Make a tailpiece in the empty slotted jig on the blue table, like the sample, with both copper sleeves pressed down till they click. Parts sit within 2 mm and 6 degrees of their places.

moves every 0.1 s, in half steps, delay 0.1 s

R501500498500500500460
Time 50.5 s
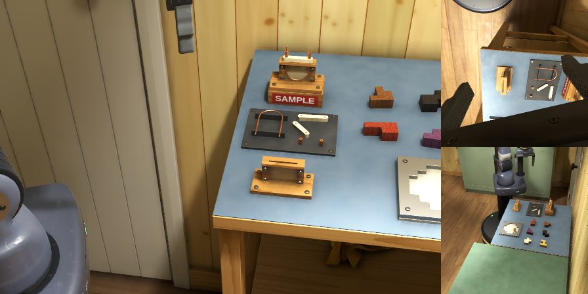C541 R481612446500600500480500598110e410552401

R504506501500498500460
R515514504501498498460
R530530511508486493460
R545548518513468487464
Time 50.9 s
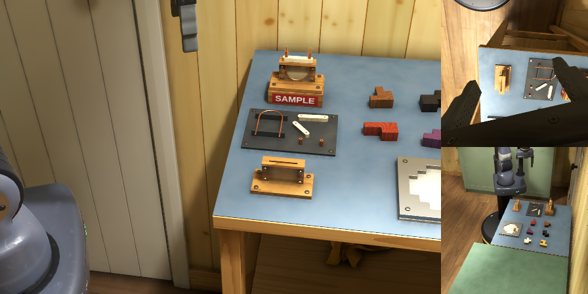C541 R484614447501600501478499598086e411552402

R553558520519452479500
R557560522524442476500
R559562522527436473500
R559562522527436473500
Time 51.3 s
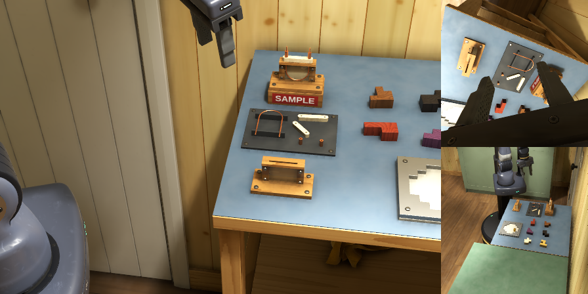C541 R495627452512597519442491581054e414552403

R555560521527438473500
R553564520527436473500
R548570517526438474500
R543580516524442476500
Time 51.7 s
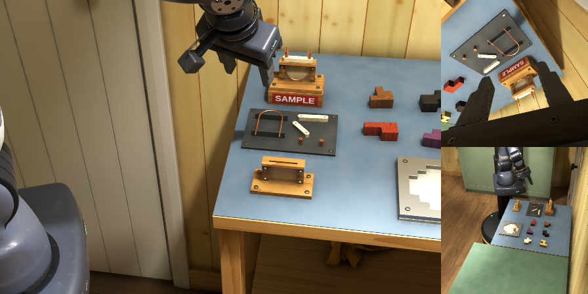C541 R507641457515588545410493544054e424553406

R536580513518458481500
R522574507509480489500
R509558505504492495500
R503540500
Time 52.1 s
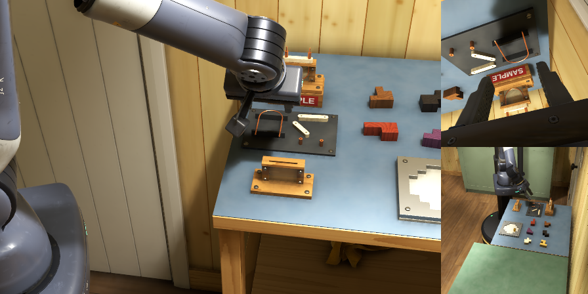C541 R514658459511581557402500519054e442557409

R500520497
R498506499
hold
hold
hold
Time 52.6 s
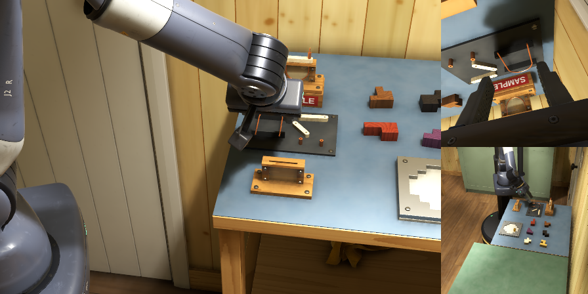C541 R514662459511581558402500518054e447559410

hold
hold
R498498499
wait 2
R498500499
R498512503
R497528508
R497544510
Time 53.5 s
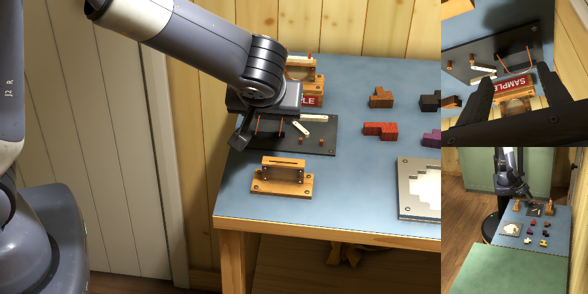C541 R514664460511581558402500518054e447559410

R497548508498500499500
R498534503
R499516502
R500506500
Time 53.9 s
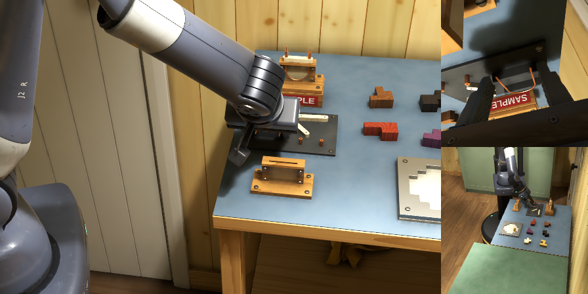C541 R514673462511581557402501518054e453562413

hold
hold
R498498499500500500484
hold
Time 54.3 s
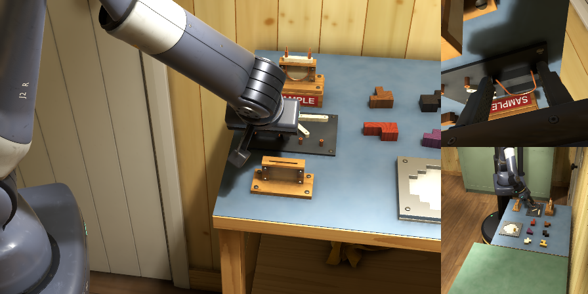C541 R514673462511581557402501518054e453563413

hold
hold
R500498497500500500494
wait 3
R498490499
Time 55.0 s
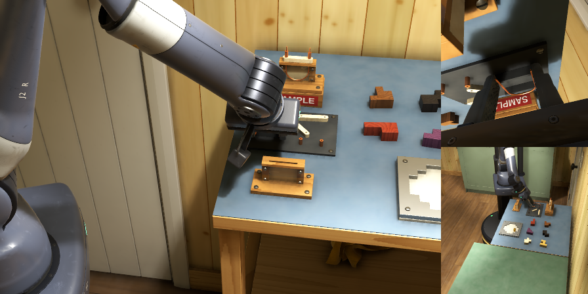C541 R514673462511581557402501518042e453562413

R498478499
R498456499490498503500
R500442497478498505500
R499444492458500508500
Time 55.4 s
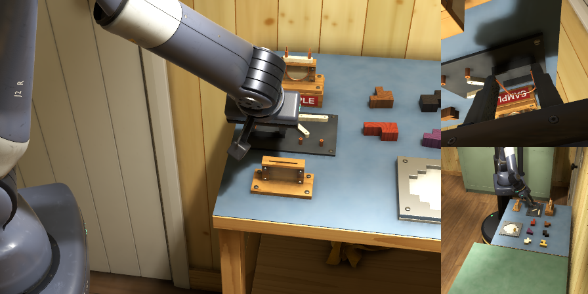C541 R514668462510583555402500518042e450561412

R500450487443500511500
R502456481434500512500
R503458474429500512500
R504462470429502512500
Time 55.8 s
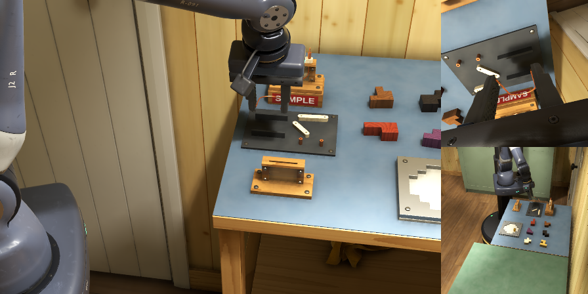C541 R514657459504598519401500517042e444559417

R502466466430502514500
R501472460429500515500
R501478457429500515500
R501482454428500514500
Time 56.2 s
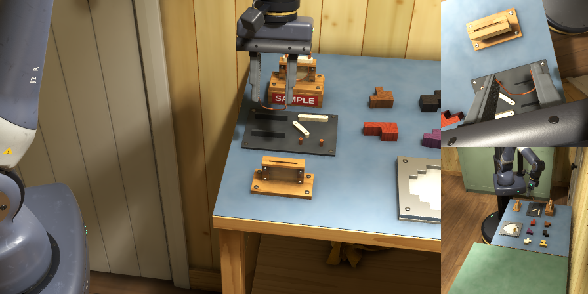C541 R514649452494594467402500518042e452565428

R500484452430500514500
R496490443442500512500
R493498438460500509500
R492502445478500505500
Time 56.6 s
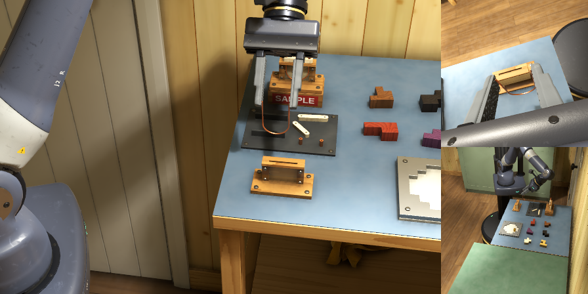C541 R515646442487566426402501518042e460575438

R495504465
R497504482
hold
hold
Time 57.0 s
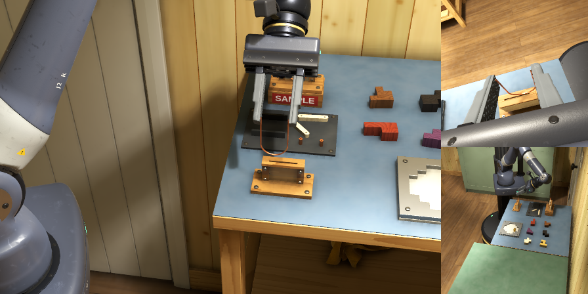C541 R514646434486558420402501518042e461575437

R511504496502498501500
R522510492
R518512494
R508512496
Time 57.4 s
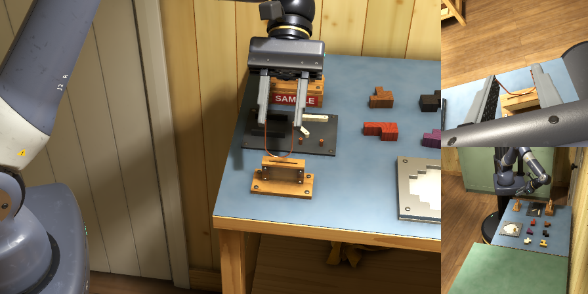C541 R517648433486559420402500518042e463576437

R500510497
R497508498
R498504499
hold
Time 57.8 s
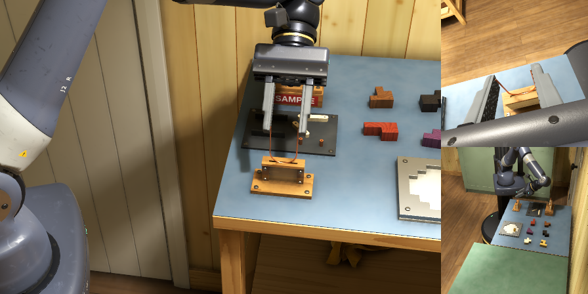C541 R518650433486559420402500517042e464577437

hold
hold
hold
R497512498
R497528498
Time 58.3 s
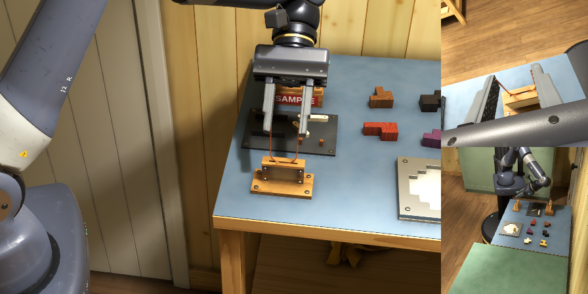C541 R518651433486559420402500517042e464577437

R498538499
R498538499
R498536499
R498522496
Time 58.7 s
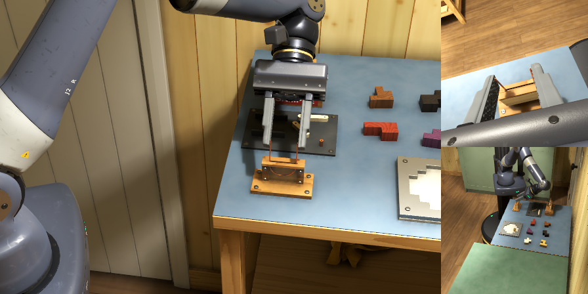C541 R518658433486558420402500517042e466580439

hold
hold
hold
R498500499502500501512
hold
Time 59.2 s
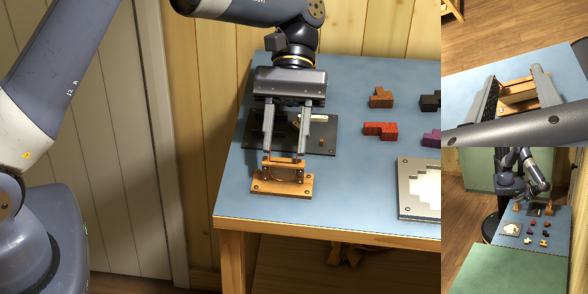C541 R518660433486559420402500518042e467581439

hold
hold
R498490499
R500476503
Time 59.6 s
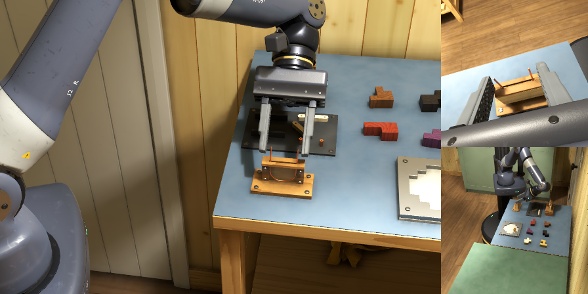C541 R518660433485559421402499518054e467581439

R503462512505510494500
R507450526511526483500
R511454537520542475468
R514472540525554469500
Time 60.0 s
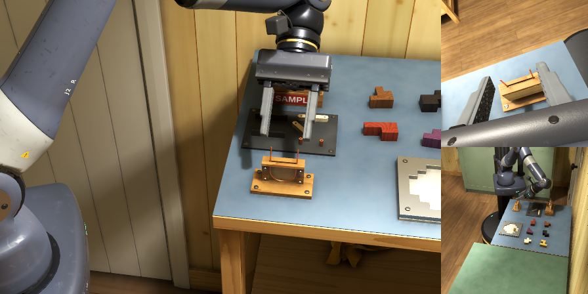C541 R519653436482563425404504527054e466579438

R517490539526560467500
R518500542527562466500
R518506542529562464500
R518506542529560464500
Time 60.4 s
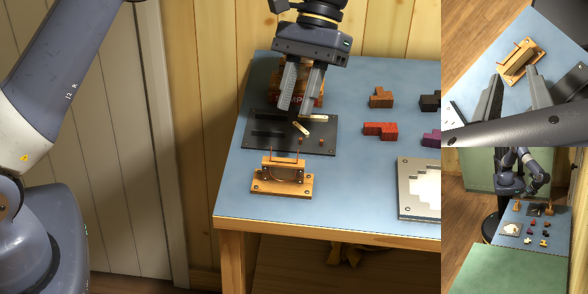C541 R522650446472581449427516566026e469580434

R516508541529560467500
R516508541529560467500
R519508541527560466500
R518510542529562464500
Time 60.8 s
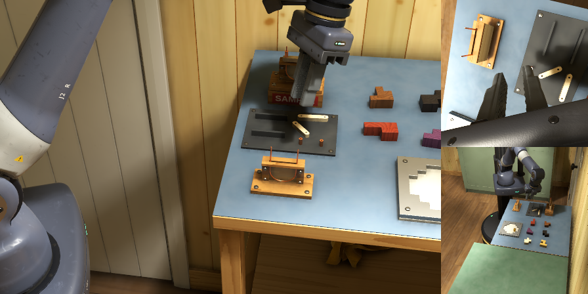C541 R526652455479596480468512594022e466575429

R519522546525554469500
R524536557519540477500
R524552557511522486500
R518564542505510494500
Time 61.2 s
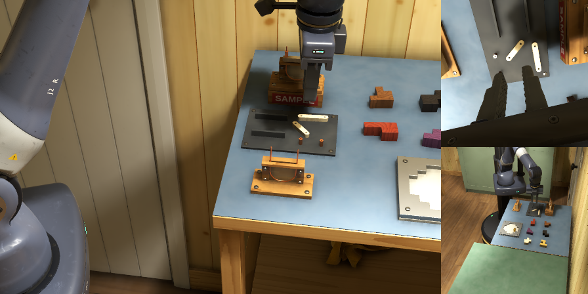C541 R531657467497600503509497600022e462571428

R510558523
R504540508
R500520500
R498508499
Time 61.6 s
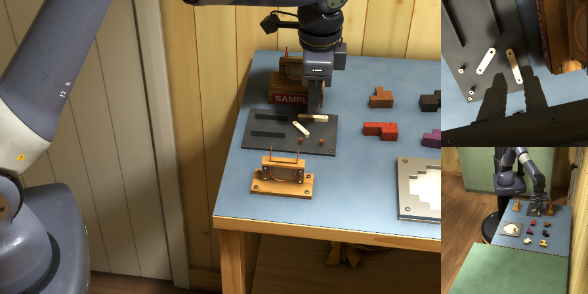C541 R534669473500600505513495599022e466576432

hold
hold
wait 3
R498498496
hold
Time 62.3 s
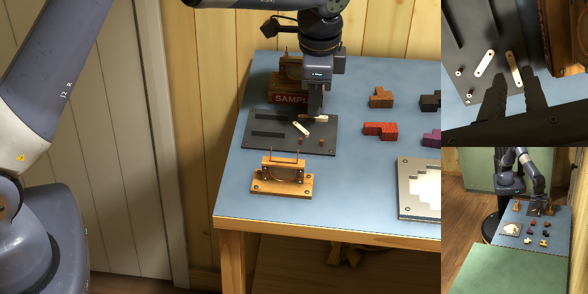C541 R534670473500600505513495599022e467577432

hold
hold
R497506500
R499516502500498500500
R499524502
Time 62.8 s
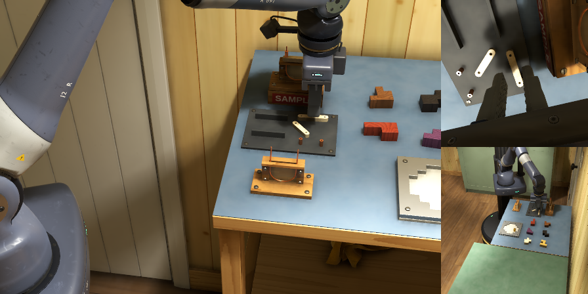C541 R534670473500600505513495599022e467577432

R498524499
R497518498
R498508499
hold
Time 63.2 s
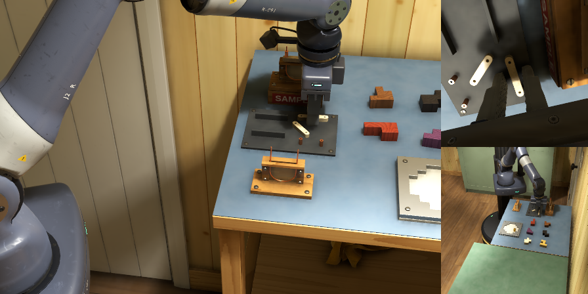C541 R534675473500600505512495599022e468579433

hold
R498500499500500500486
hold
hold
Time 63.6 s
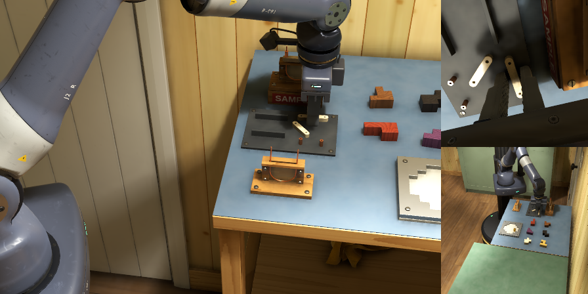C541 R534676473500600505512495599013e468579433

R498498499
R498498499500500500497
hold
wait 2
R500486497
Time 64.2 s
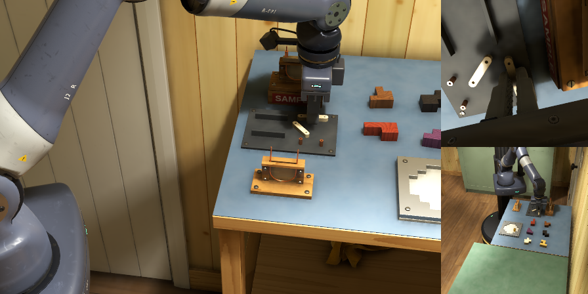C541 R534676474500600505512495599008e469579433

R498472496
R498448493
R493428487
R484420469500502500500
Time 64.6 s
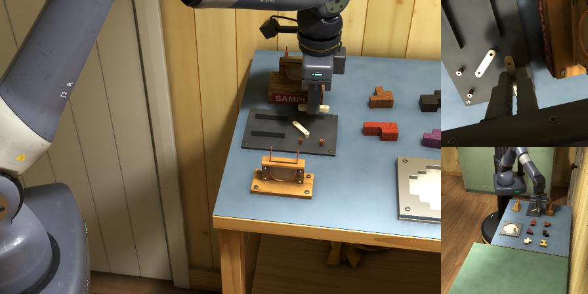C541 R534668473500600505512495599009e467577432

R473422448497504500504
R463446427494506501500
R456470414493506502500
R454490413
